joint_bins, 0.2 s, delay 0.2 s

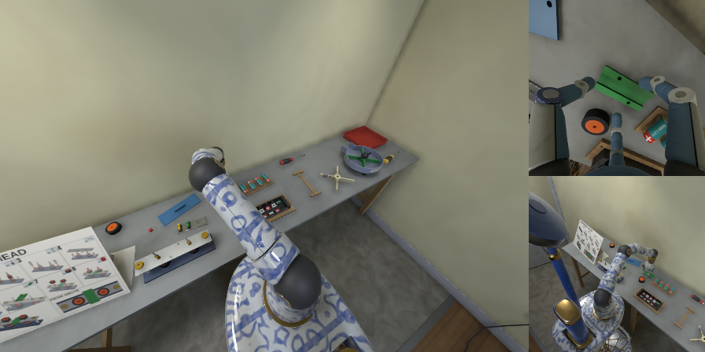R joints -20 65 -34 72 43 56 65, 634 35 39, -1 7 -100, 4 -100 -7, 72, tips 0 -44 147, 38 22 147, -39 22 147. Torso joints 579. Base. Camera 10 113 803, 59 -32 -74, -48 -88 0

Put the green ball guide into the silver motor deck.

129 130 129 127 128 127 128 111 128 127 129 129 129 129 127 128 129 128 128 128 128
